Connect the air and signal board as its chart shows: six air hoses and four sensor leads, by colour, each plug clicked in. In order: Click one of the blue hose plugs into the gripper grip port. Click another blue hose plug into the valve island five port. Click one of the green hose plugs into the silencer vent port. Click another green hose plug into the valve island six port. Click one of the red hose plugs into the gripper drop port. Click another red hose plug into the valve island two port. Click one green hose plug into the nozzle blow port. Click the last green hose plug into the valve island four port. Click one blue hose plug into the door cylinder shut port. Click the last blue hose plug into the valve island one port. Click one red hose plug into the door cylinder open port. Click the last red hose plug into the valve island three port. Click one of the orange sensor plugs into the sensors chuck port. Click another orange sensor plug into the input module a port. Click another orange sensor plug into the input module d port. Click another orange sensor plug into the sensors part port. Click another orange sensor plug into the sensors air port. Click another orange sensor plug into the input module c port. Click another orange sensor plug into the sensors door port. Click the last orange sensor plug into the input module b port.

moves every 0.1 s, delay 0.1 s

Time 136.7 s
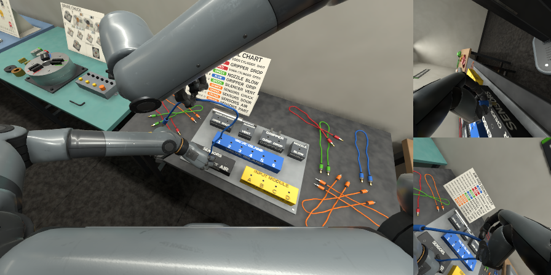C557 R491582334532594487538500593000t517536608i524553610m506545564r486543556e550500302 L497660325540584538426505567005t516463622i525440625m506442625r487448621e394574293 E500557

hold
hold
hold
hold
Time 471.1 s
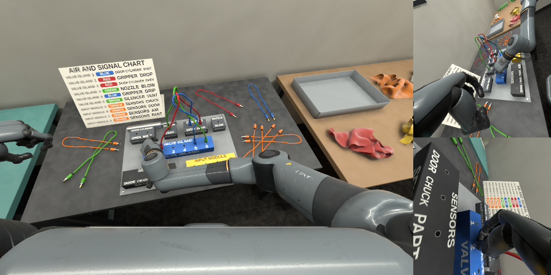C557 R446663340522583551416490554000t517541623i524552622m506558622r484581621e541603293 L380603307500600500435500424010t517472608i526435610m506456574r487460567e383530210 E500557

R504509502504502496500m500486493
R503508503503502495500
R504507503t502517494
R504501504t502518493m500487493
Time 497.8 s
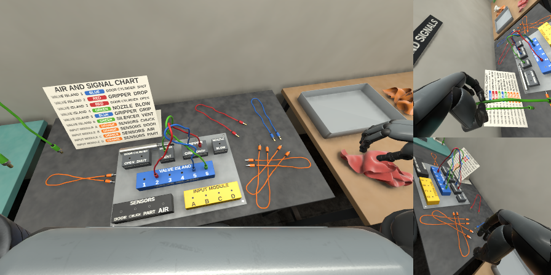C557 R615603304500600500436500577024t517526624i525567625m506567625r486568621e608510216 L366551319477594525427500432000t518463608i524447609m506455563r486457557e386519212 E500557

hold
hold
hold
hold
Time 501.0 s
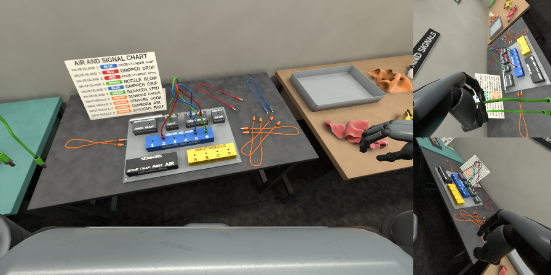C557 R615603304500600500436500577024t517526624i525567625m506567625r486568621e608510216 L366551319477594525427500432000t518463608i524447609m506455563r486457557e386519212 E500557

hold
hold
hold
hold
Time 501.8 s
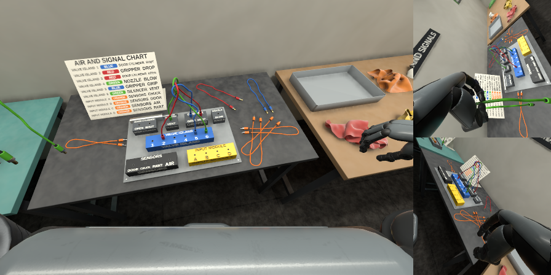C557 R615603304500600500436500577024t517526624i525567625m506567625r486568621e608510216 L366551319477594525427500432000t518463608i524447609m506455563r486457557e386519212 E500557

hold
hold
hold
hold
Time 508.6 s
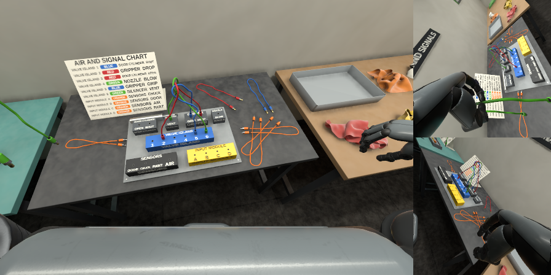C557 R615603304500600500436500577024t517526624i525567625m506567625r486568621e608510216 L366551319477594525427500432000t518463608i524447609m506455563r486457557e386519212 E500557

hold
hold
hold
hold
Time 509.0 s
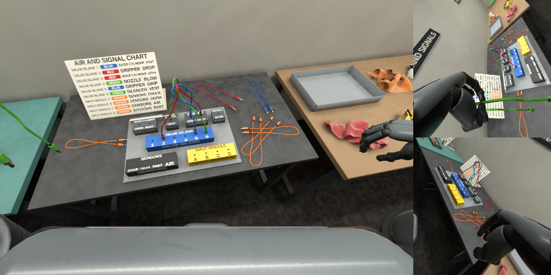C557 R615603304500600500436500577024t517526624i525567625m506567625r486568621e608510216 L366551319477594525427500432000t518463608i524447609m506455563r486457557e386519212 E500557

hold
hold
hold
hold
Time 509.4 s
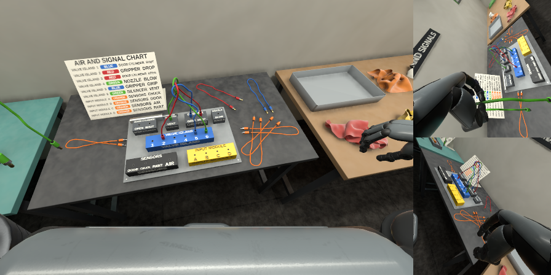C557 R615603304500600500436500577024t517526624i525567625m506567625r486568621e608510216 L366551319477594525427500432000t518463608i524447609m506455563r486457557e386519212 E500557

hold
hold
hold
hold
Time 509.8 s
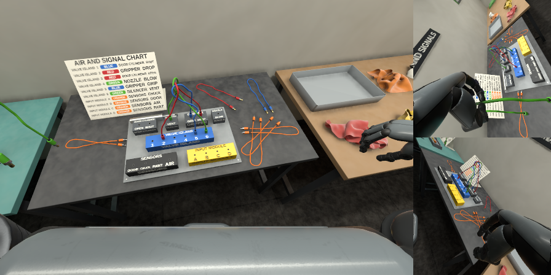C557 R615603304500600500436500577024t517526624i525567625m506567625r486568621e608510216 L366551319477594525427500432000t518463608i524447609m506455563r486457557e386519212 E500557

hold
hold
hold
hold
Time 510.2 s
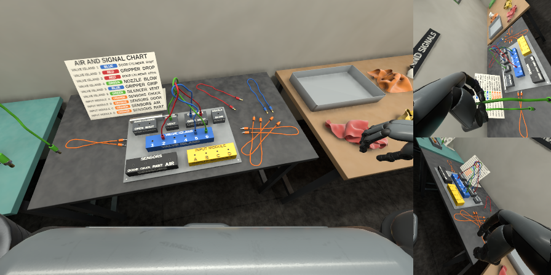C557 R615603304500600500436500577024t517526624i525567625m506567625r486568621e608510216 L366551319477594525427500432000t518463608i524447609m506455563r486457557e386519212 E500557

hold
hold
hold
hold
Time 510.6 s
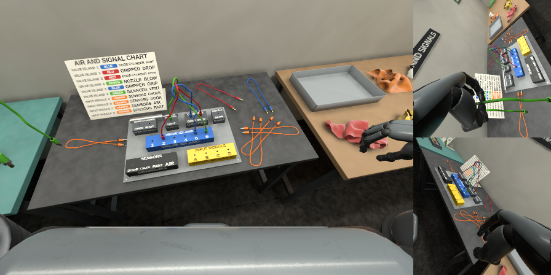C557 R615603304500600500436500577024t517526624i525567625m506567625r486568621e608510216 L366551319477594525427500432000t518463608i524447609m506455563r486457557e386519212 E500557

hold
hold
hold
hold
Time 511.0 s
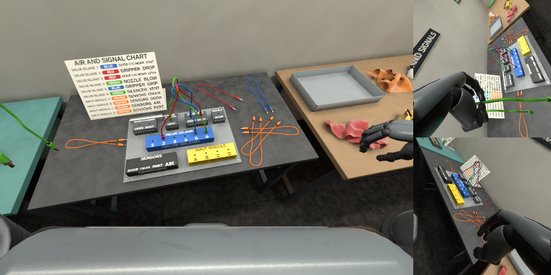C557 R615603304500600500436500577024t517526624i525567625m506567625r486568621e608510216 L366551319477594525427500432000t518463608i524447609m506455563r486457557e386519212 E500557

hold
hold
hold
hold
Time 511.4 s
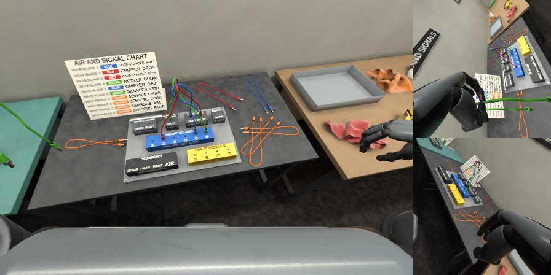C557 R615603304500600500436500577024t517526624i525567625m506567625r486568621e608510216 L366551319477594525427500432000t518463608i524447609m506455563r486457557e386519212 E500557

hold
hold
hold
hold
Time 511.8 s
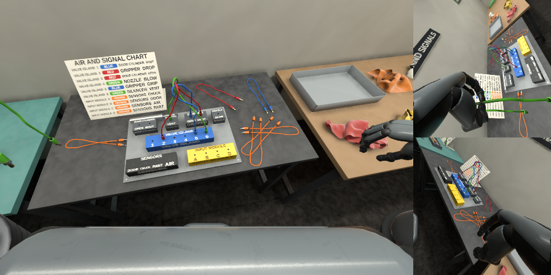C557 R615603304500600500436500577024t517526624i525567625m506567625r486568621e608510216 L366551319477594525427500432000t518463608i524447609m506455563r486457557e386519212 E500557

hold
hold
hold
hold
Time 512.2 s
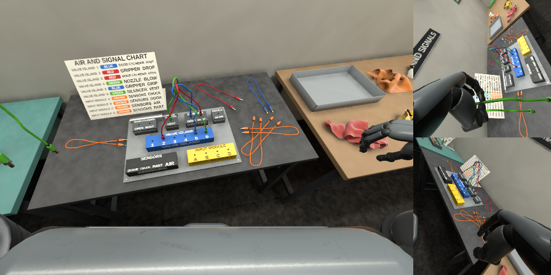C557 R615603304500600500436500577024t517526624i525567625m506567625r486568621e608510216 L366551319477594525427500432000t518463608i524447609m506455563r486457557e386519212 E500557

hold
hold
hold
hold
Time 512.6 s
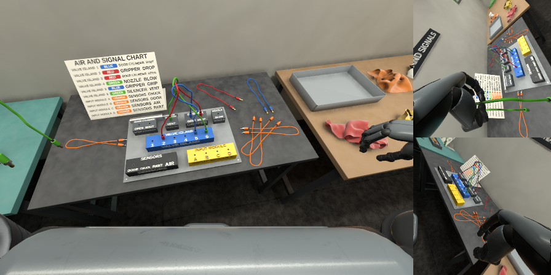C557 R615603304500600500436500577024t517526624i525567625m506567625r486568621e608510216 L366551319477594525427500432000t518463608i524447609m506455563r486457557e386519212 E500557

hold
hold
hold
hold
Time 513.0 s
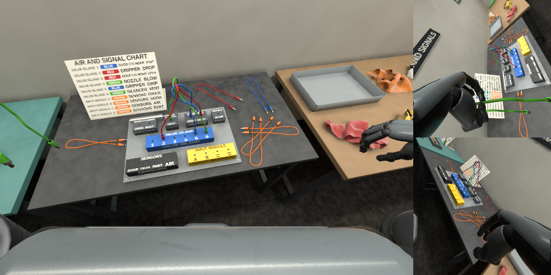C557 R615603304500600500436500577024t517526624i525567625m506567625r486568621e608510216 L366551319477594525427500432000t518463608i524447609m506455563r486457557e386519212 E500557

hold
hold
hold
hold
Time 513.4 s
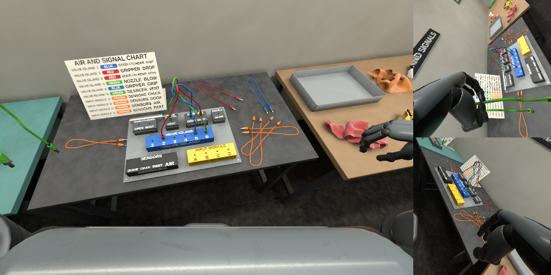C557 R615603304500600500436500577024t517526624i525567625m506567625r486568621e608510216 L366551319477594525427500432000t518463608i524447609m506455563r486457557e386519212 E500557

hold
hold
hold
hold
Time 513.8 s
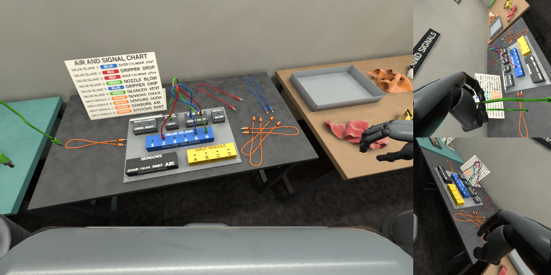C557 R615603304500600500436500577024t517526624i525567625m506567625r486568621e608510216 L366551319477594525427500432000t518463608i524447609m506455563r486457557e386519212 E500557

hold
hold
hold
hold
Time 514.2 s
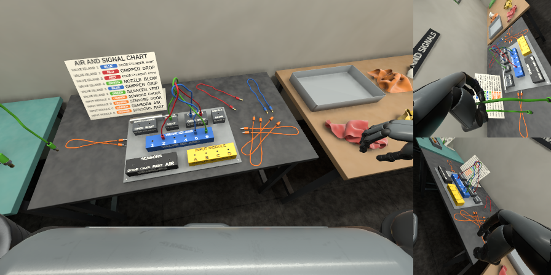C557 R615603304500600500436500577024t517526624i525567625m506567625r486568621e608510216 L366551319477594525427500432000t518463608i524447609m506455563r486457557e386519212 E500557

hold
hold
hold
hold
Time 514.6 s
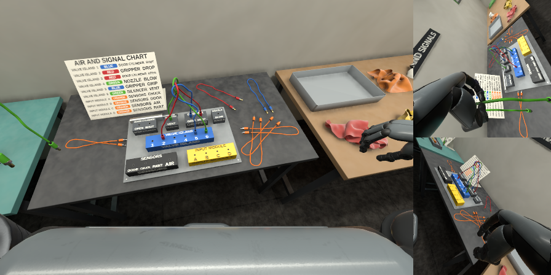C557 R615603304500600500436500577024t517526624i525567625m506567625r486568621e608510216 L366551319477594525427500432000t518463608i524447609m506455563r486457557e386519212 E500557

hold
hold
hold
hold
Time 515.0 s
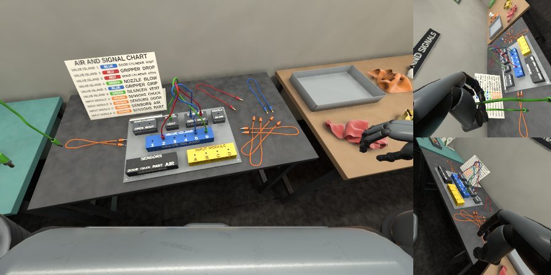C557 R615603304500600500436500577024t517526624i525567625m506567625r486568621e608510216 L366551319477594525427500432000t518463608i524447609m506455563r486457557e386519212 E500557

hold
hold
hold
hold
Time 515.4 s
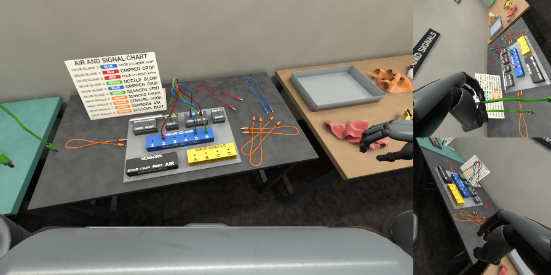C557 R615603304500600500436500577024t517526624i525567625m506567625r486568621e608510216 L366551319477594525427500432000t518463608i524447609m506455563r486457557e386519212 E500557

hold
hold
hold
hold
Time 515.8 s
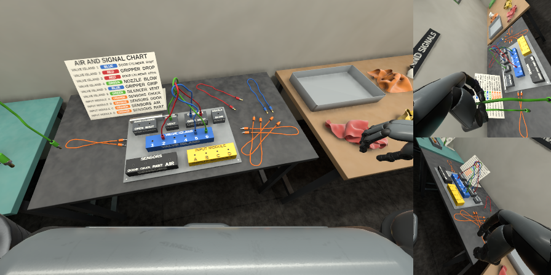C557 R615603304500600500436500577024t517526624i525567625m506567625r486568621e608510216 L366551319477594525427500432000t518463608i524447609m506455563r486457557e386519212 E500557

hold
hold
hold
hold
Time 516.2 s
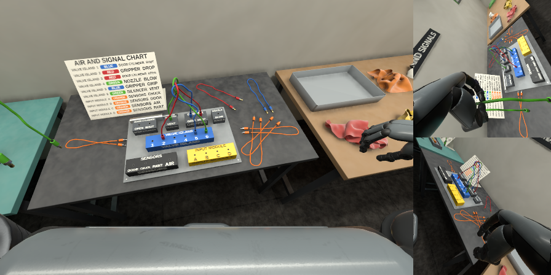C557 R615603304500600500436500577024t517526624i525567625m506567625r486568621e608510216 L366551319477594525427500432000t518463608i524447609m506455563r486457557e386519212 E500557

hold
hold
hold
L508498506500499500500
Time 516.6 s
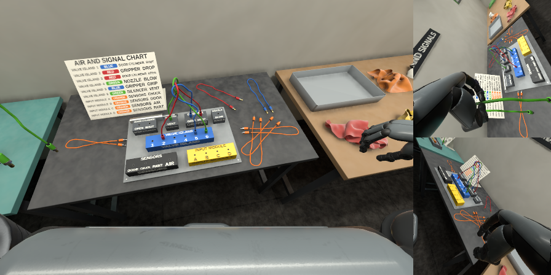C557 R615603304500600500436500577024t517526624i525567625m506567625r486568621e608510216 L366551319477594525427500432000t518463608i524447609m506455563r486457557e386519212 E500557

L517497512500498500500
L521497515
L520497515500498500500
L519497515
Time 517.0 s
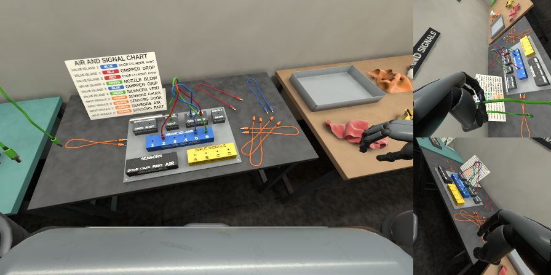C557 R615603304500600500436500577024t517526624i525567625m506567625r486568621e608510216 L373550324476594524428500430000t518463608i524447609m506455563r486457557e385518213 E500557

L521497515501498500500
L528496519501497500500
L536494524501496500500
L541495524500495500500
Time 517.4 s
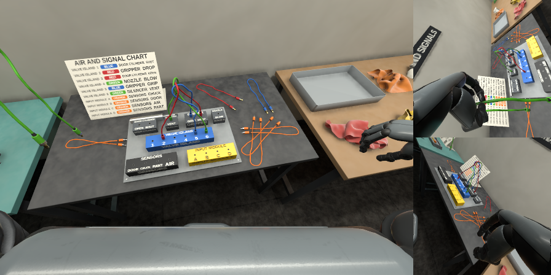C557 R615603304500600500436500577024t517526624i525567625m506567625r486568621e608510217 L384549332475594523431500427000t518463608i524447609m506455563r486457557e384517218 E500557

L543495521500494500500
L544495518501494500500
L544496515501493499500
L544496512501492499500
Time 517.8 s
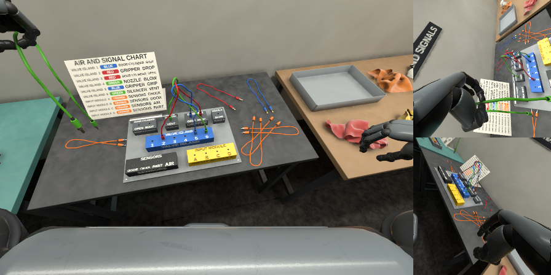C557 R615603304500600500436500577024t517526624i525567625m506567625r486568621e608510216 L403547340473594521439499421000t518463608i524447609m506455563r486457557e381515226 E500557

L544496511501492499500
L546497509501491499500
L547499506500490499500
L548500503500490500500
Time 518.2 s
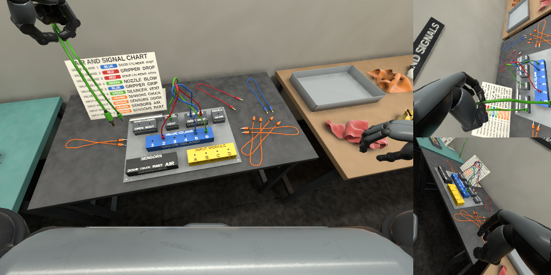C557 R615603304500600500436500577024t517526624i525567625m506567625r486568621e608510216 L422546345471594517450500414000t518463608i524447609m506455563r486457557e377518240 E500557

L549501500500489500500
L549503498500489499500
L549504498500489499500
L549505497500489500500e524511563
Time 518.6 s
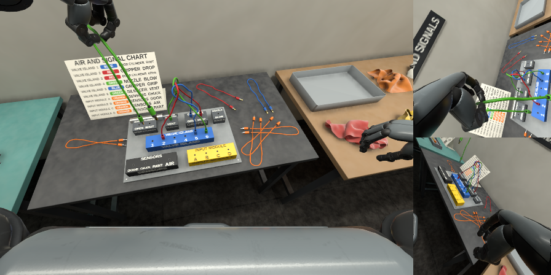C557 R615603304500600500436500577024t517526624i525567625m506567625r486568621e608510216 L444547344469594512464500407000t518463608i524447609m506455563r486457557e376529267 E500557

L549506496500489500500
L549507495500490500500
L548509494500490500500e538488541
L546511492500491500500e536474528
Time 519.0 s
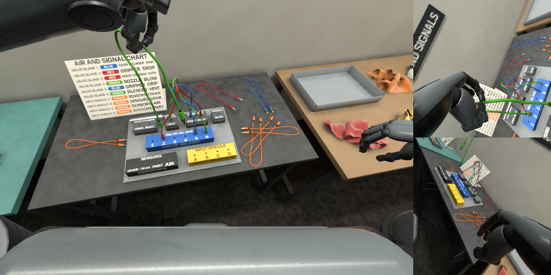C557 R615603304500600500436500577024t517526624i525567625m506567625r486568621e608510216 L465550342467594507480500402000t518463608i524447609m506455563r486457557e389533292 E500557

L544513490500492500500e535468520
L543515488500493500500e537468516
L542515487500493500500e539467512
L541515486500494499500e541467507
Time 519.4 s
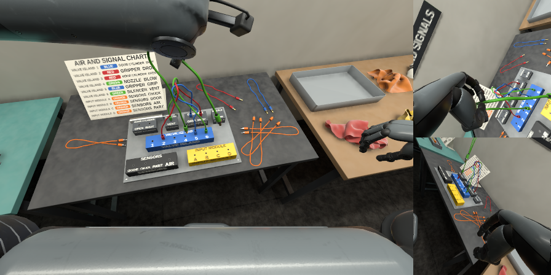C557 R615603304500600500436500577024t517526624i525567625m506567625r486568621e608510216 L484556338465594503493500400000t518463608i524447609m506455563r486457557e406520303 E500557

R498500503 L541516486500494499500e544467503
R487504516502496498500e508508505 L540517484500495499500e546470500
R477508531505492496500 L537518482500496499500e544480502
R473509541506491495500 L534520482500497500500e542486501
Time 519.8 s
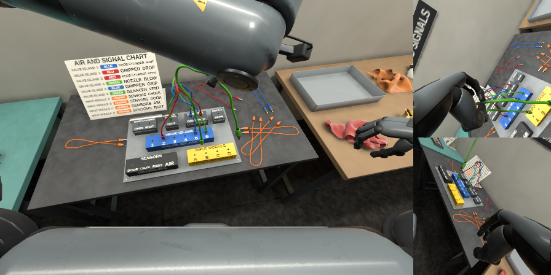C557 R612604309502600502433500574024t517526624i525567625m506567625r486568621e609512218 L501563331466594500502501400000t518463608i524447609m506455563r486457557e425506305 E500557

R473508545506491494500 L531521484499497500500e540491500
R473507545507491495500 L527522486499498499500e534499502
R472508543507491495500 L523523486500499499500
R468510538507491495500 L520523487500498499500
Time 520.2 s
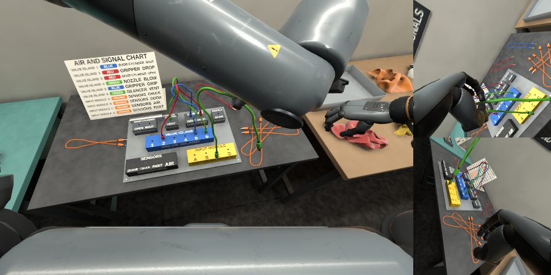C557 R601608329509599512423499564024t517526624i525567625m506567625r486568621e616517230 L514572324466594498506500400000t518463608i524447609m506455563r486457557e443502305 E500557

R464513531508491496500 L518522489
R460517524508491496500 L515520493500499499500
R456520518508491496500 L511518497
R453520515508490496500 L507515502500499500500
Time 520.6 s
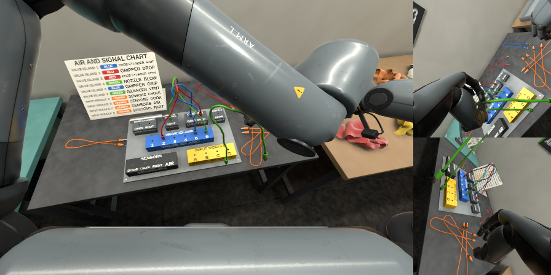C557 R585614342513596523415499553024t517526624i525567625m506567625r486568621e621525243 L522582320466594497508500400000t518463608i524447609m506455563r486457557e454506307 E500557

R451521513508490497500 L502514506
R451522511508491497500 L499514508
R452522508508491498500 L498513510
R452523505508490498500 L497510513
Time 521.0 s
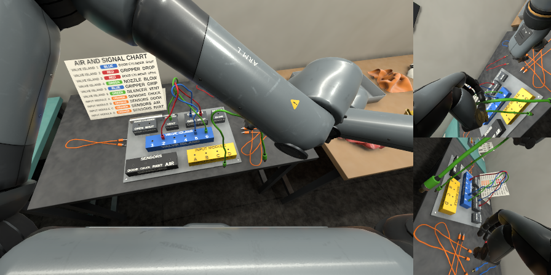C557 R564623348513593535408498540024t517526624i525567625m506567625r486568621e624538255 L523588323466594497509500400000t518463608i524447609m506455563r486457557e457510308 E500557

R452523502509490498500 L497506515
R453524500509491498500 L497503516
R454524497508491499500 L497501516
R459522489508491499500 L497500514
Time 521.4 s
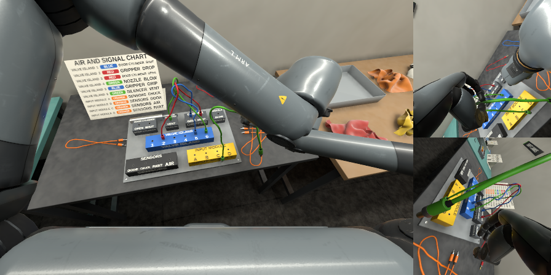C557 R543633350510587548404497526024t517526624i525567625m506567625r486568621e622558264 L522591329466594497509500400000t518463608i524447609m506455563r486457557e456512310 E500557

R466519480508491499500 L497500512
R476515467508491499500 L498500510e498498500
R485512457508491500500 L498500509
R489512451508490500500 L499499507
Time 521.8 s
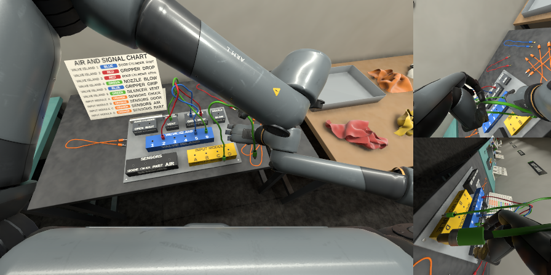C557 R530641339504581558401496512024t517526624i525567625m506567625r486568621e619574261 L521591335466594497509500400000t518463608i524447609m506455563r486457557e455513310 E500557

R490511452508490500500 L499500506
R490509464507492500500e500511471
R490507479505495500500e498510484
R494505492502497500500
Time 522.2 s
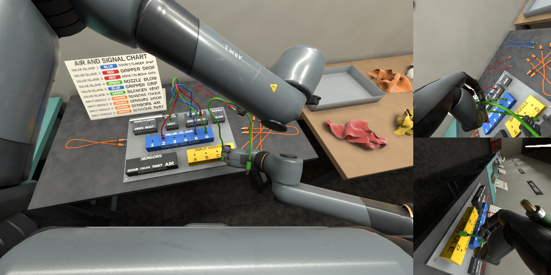C557 R525645323496574567400495499024t517526624i525567625m506567625r486568621e620580247 L520591337466594497509500400000t518463608i524447609m506455563r486457557e454513311 E500557

hold
hold
hold
hold
